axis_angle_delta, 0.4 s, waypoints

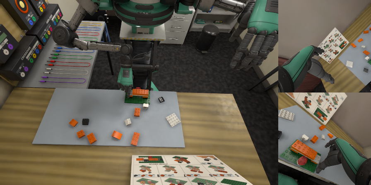R 361 -69 106, 1 -1 -100, 100 -2 1, 58, tips 15 -4 124, 15 95 126, 6 44 74, -10 40 66, -21 39 60. L 458 261 486, 0 0 -100, -97 25 0, 96, tips 15 12 123, 21 -106 124, 4 -106 125, -13 -107 122, -28 -104 102. Base. Camera 773 -18 739, -53 1 -85, -3 100 3

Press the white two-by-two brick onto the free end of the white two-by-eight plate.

right position: 1.7 2.4 0.7; rotation: -0.32 -0.01 0.95 14.3; gripper: 4.2; thumb: 0.0 0.9 0.0; index: 0.0 -1.7 0.0; middle: 0.0 0.0 0.0; ring: 0.0 0.0 0.0; little: 0.0 0.0 0.0
left position: 0.0 0.0 0.0
base: 0.0 0.0 0.0
